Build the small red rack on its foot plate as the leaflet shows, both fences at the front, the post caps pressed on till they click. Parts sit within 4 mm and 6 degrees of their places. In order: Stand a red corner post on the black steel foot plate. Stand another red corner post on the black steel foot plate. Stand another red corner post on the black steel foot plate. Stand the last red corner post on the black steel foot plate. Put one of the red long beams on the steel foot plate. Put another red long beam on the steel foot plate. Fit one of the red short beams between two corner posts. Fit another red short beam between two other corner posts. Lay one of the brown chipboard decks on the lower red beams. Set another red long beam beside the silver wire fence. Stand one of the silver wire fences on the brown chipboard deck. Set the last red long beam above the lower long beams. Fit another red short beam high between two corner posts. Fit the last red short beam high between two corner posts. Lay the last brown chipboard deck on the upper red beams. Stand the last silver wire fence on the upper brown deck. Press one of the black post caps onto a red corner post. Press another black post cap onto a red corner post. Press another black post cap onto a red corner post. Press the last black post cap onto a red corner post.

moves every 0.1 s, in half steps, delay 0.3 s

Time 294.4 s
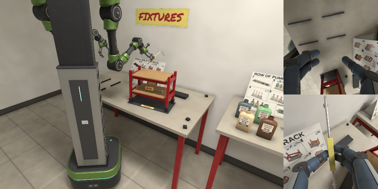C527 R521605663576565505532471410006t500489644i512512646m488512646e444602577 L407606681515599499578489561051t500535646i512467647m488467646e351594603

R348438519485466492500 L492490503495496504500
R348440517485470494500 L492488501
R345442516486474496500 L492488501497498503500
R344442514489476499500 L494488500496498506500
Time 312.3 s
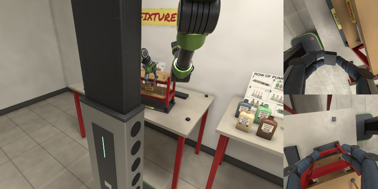C527 R577619547503599484437490423050t500466645i512533646m488533646e552581459 L515621539507600495584497555021t500518644i512480647m488480646e455602466

R535604421511508501500 L406424605499462511500
R532608418513510500500 L407430609499462511500
R529612417513510500500 L409436612501462508500
R529618415513510500500 L407448615501464508500
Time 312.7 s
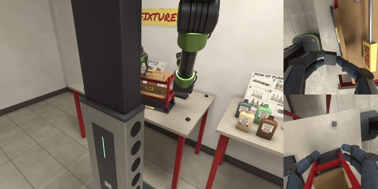C527 R584635535501599490433493426050t500466645i512533646m488533646e553590444 L500608555504600496571500570021t500518644i512480646m488480646e460601479

R525624416513508500500 L411466612501466508500
R520630428511506501500 L425500597501472508500
R515630442508506499500 L443534576500480506500
R509610463 L464554545501488504500
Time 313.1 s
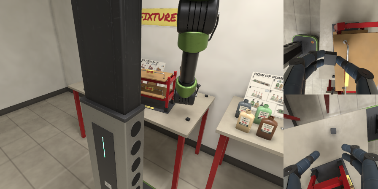C527 R588654522500600497429498430050t500466645i512533646m488533646e552597429 L485600574501600496555503583021t500518644i512480646m488480646e461597495

R504582480 L482556523
R503548489 L494540506
L497522499503498501500
hold
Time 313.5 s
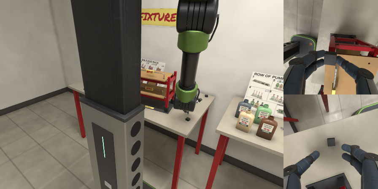C527 R590672516500600500427500432050t500466645i512533646m488533646e551599423 L478606584499600495547505588021t500518644i512480646m488480646e460596499

R499502498
hold
hold
hold
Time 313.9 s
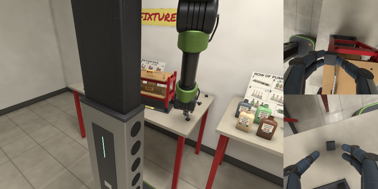C527 R590675515500600500427500432050t500466645i512533646m488533646e551599423 L477609584498600496546505588021t500518644i512480646m488480646e459596497

L502502499496500501500
L502506499
L502508499
L501512497
L501512496
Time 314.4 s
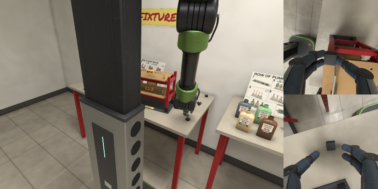C527 R590675515501600500427500432050t500466645i512533646m488533646e551599423 L477609584498600495546505588021t500518644i512480646m488480646e460596498

L501514496
L499514496t500477490i500524490
L499514498
L499514498
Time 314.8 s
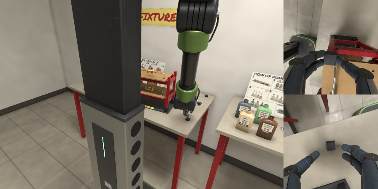C527 R590675515501600500427500432050t500466645i512533646m488533646e551599423 L478611584498600494546506588021t500518644i512480646m488480646e459597497

L499514498
L499514498
L499518496
L499522496
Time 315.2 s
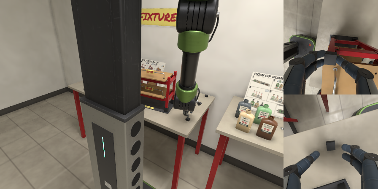C527 R590675515501600500427500432050t500466645i512533646m488533646e551599423 L478614584498600494546506588021t500518644i512481646m488480646e459597496

L499524496
L499524498
L500500500500500500500t500474487i500522491m500521492
L499500498498500501500
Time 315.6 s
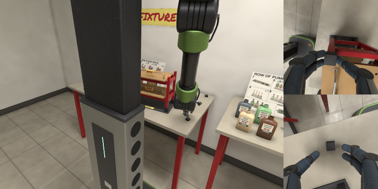C527 R590675515500600500427500432050t500466645i512533646m488533646e551599423 L478614584498600495546505588020t500518644i512481646m488480646e459597496

hold
hold
hold
hold
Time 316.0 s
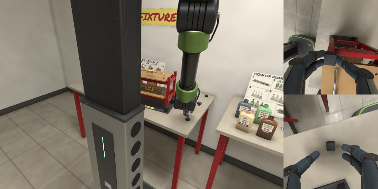C527 R590676515500600500427500432050t500466645i512533646m488533646e551599423 L478614585497600495546506588020t500517644i512480646m488480646e459597496

hold
hold
R500524500t500505500i500496500m500496500 L501502496498502501500t500482492i500516494m500516494
R498550501 Lt500495498i500505499m500505499
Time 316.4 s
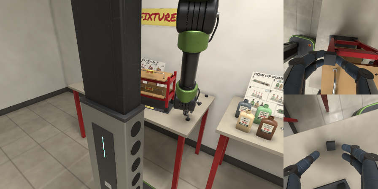C527 R590675515501600500427500432050t500466645i512533646m488533646e551599423 L478614584497600495546506588021t500517644i512480646m488480646e459597496

R497566499i500496500m500496500 Lt500501500i500499500m500499500
R498564501t500505500i500496500m500496500 Lt500502500i500498500m500498500
R499544498i500496500m500496500 Lt500503500i500497500m500497500
R499524498t500504500i500496500m500496500 L499500496t500504500i500496500m500496500
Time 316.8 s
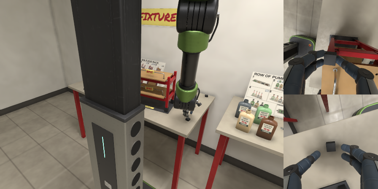C527 R590680515500600500427500432043t500469645i512530646m488530646e552598425 L478614584497600494547507588022t500519644i512479647m488479646e459597496

Rt500504500i500496500m500496500 Lt500514501i500489500m500489500
Rt500504500i500496500m500496500 Lt500512501
Rt500504500i500496500m500496500 Lt500509501m500493500
Rt500504500i500496500m500496500
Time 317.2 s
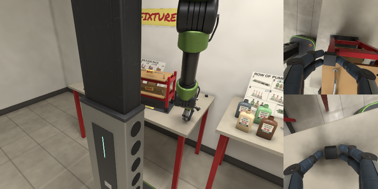C527 R590687515500600500427500432035t500474645i512526646m488526646e552597428 L478614584497600494547507588030t500523644i512475647m488475647e459597496

Rt500504500i500496500m500496500 Lt500502500
Rt500504500i500496500m500496500 Lt500501500
R499496498t500499500i500501500m500496500
R499492498t500505498i500496499m500497499 L499496498
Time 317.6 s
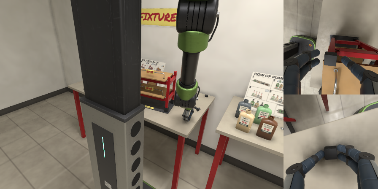C527 R590687515501600500427500432026t500478645i512521646m488522646e552597428 L477614584497600494547507588050t500534645i512467647m488467647e459597496

R499476498t500516493i500488496m500489496 L499482498
R499452498t500526488i500480493m500482493 L499462498
R499418498t500526487i500479491m500480491 L501432497
R497388499t500525488m500479491 L506412498
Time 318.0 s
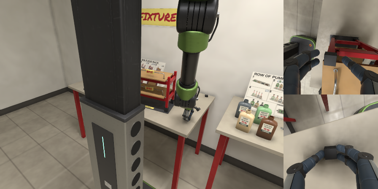C527 R590687515501600500427500432024t500479645i512520646m488520646e552598427 L478614584497600494547507588051t500534645i512466647m488467647e459597496

R485364511498496501500t500524489i500478491 L534418501500508500500
R471352527496490501500 L568438507499514498500
R458348539494486502500 L599464512497522499500
R451348548494484502500 L616484512497526497500
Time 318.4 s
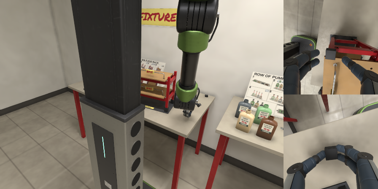C527 R590673516501600500427501432021t500482643i512520646m488520646e551599423 L478604584497600494547507588051t500534645i512466647m488467647e461594502

R445350550495484504500 L625496509497528497500
R443350550495482504500 L630504503496528495500
R439350550497482503500 L630510497496528495500
R436352549496482501500 L628516491497530492500
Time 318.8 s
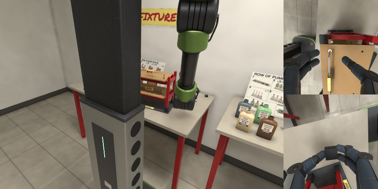C527 R583649522500600498432499427021t500482644i512520646m488520646e550598428 L493598587497600493557507582051t500534645i512466647m488467647e467591508

R432354550496482501500 L628520485497532492500
R428356551499482503500 L628524481497534491500
R421364554499480504500 L632528473496538489500
R411380555499480504500 L635532468496540487500
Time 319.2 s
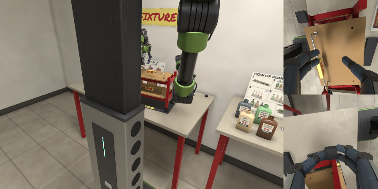C527 R574626531500600496440497420021t500482644i512520646m488520646e549594439 L514600587498600491570508571051t500534645i512466647m488467647e475588511

R413426550501482504500 L625530465494540487500
R423476540501484502500 L609526466494536487500
R447520526 L574516475
R472540511 L539508485498512494500
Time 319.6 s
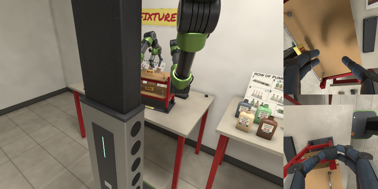C527 R561605540499600496449495414021t500482644i512520646m488520646e546587451 L535605583501599488584505555051t500534645i512466647m488467647e482585512

R490534501
R497520497
hold
hold
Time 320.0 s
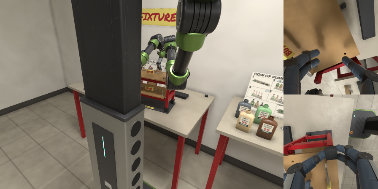C527 R553607544498600495453495412021t500482644i512520646m488520646e544586452 L547608580504599485590503543051t500534645i512466647m488467647e485584512

hold
Rt500523490m500478491
R501502497
R502506499496500501500
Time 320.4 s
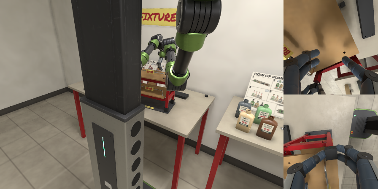C527 R552609544498600496454495412021t500482644i512520646m488520646e544587452 L547608579504599485590502543051t500534645i512466647m488467647e485584512

R503510501
R503510501496500501500
R500512500 L501498497
R499512498
R499514496
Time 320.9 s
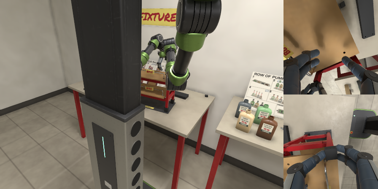C527 R553610545498600494454494412021t500482644i512520646m488520646e544586453 L547608579504599485590502543051t500534645i512466647m488467647e485584512

R501514496
R501514496
R501514497
R501514497
